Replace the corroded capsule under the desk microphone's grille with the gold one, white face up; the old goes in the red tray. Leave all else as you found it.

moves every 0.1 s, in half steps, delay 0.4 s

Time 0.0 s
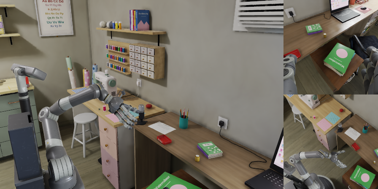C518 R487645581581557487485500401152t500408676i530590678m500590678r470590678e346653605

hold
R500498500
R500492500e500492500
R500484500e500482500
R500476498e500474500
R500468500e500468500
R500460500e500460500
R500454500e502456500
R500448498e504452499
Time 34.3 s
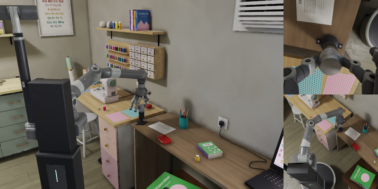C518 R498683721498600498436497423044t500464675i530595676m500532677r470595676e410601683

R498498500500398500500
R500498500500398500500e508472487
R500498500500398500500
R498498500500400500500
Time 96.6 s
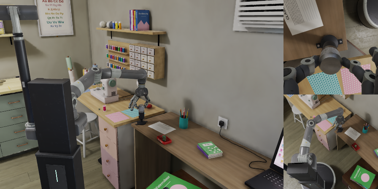C518 R498683722497600499407497464046t500463676i530595676m500533678r470596676e410603683

R496442499500466500500t500490500i500520489r500517491
R491426491500456500500i500519488r500516490
R485418482500450500500i500514489r500515489
R479426479500452500500i500510492r500512490
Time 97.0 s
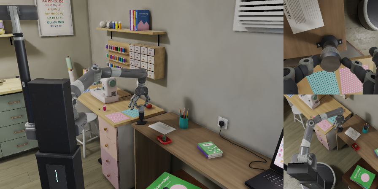C518 R498680722497600498409497458054t500459676i530596676m500537678r470597675e410602683

R481440481500460500500i500507494r500509493
R486460486498474502500i500504497
R491476491498484502500
R497490495i500501499
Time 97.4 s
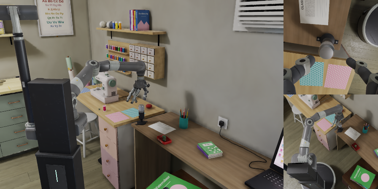C518 R495664719498600498429497430073t500451676i530619662m500547678r470618662e408590680

R500498498500498500500
R500500500
Ri500503497
hold
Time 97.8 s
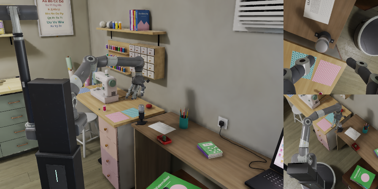C518 R493656716498600497443497418073t500451676i530625657m500547678r470625657e404581677

hold
hold
hold
hold
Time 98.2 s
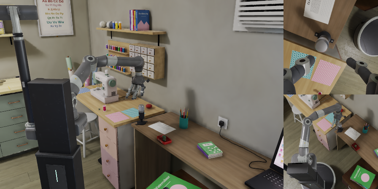C518 R492656716498600497443497418073t500451676i530622660m500547678r470624657e404581677

hold
hold
hold
hold
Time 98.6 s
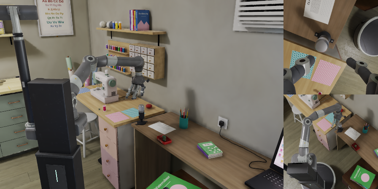C518 R492656716498600497443497418073t500451676i530622659m500547678r470624657e404581677

hold
hold
hold
hold
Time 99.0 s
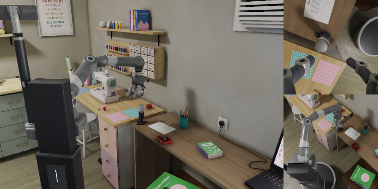C518 R492656716498600497443497418073t500451676i530622659m500547678r470624657e404581677

done
